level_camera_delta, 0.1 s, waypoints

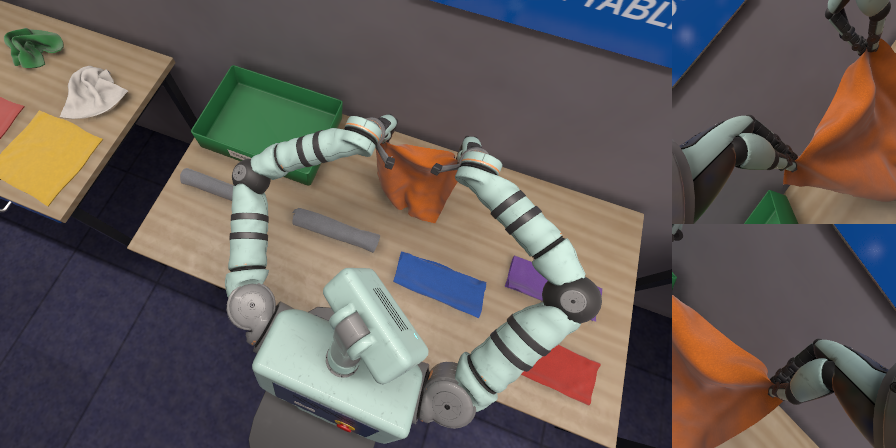R 317 830 478, 5 99 15, 32 -16 93, 0, tips 13 31 105, 18 41 105, 4 41 106. L 128 828 535, 9 99 14, -54 16 -82, 0, tips 10 -34 106, 18 -40 105, 2 -42 106. Base. Camera 1122, 0 94 34, 100 0 0

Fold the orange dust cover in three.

R508470516504520498501t502521492i498487494m499495497 L509479531505503497501t505477492i499512494m502508496 B500500500
